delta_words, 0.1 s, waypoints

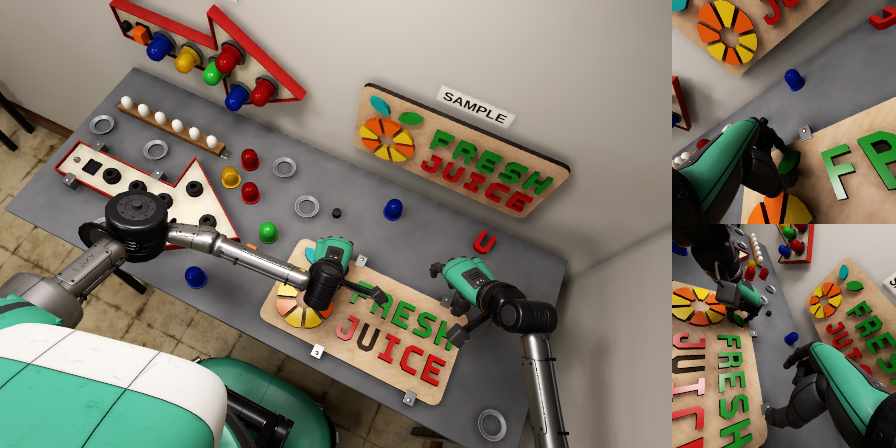R 266 817 227, 0 100 0, -41 0 91, 44, tips 15 6 125, 15 87 126, 7 43 74, -10 40 66, -21 39 60. L 68 933 313, 1 100 3, -25 3 -97, 17, tips 15 -25 124, 16 -68 126, 6 -45 62, -10 -42 56, -22 -41 51. Base. Camera 960, 6 91 41, 100 -7 0

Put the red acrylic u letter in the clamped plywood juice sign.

R left 1 open 1t500500500i500500500m500501499r500500500l500500500 L up 18 tipright 1 open 6t500504500i499496500m500501510r500502506l500502506 B500500500
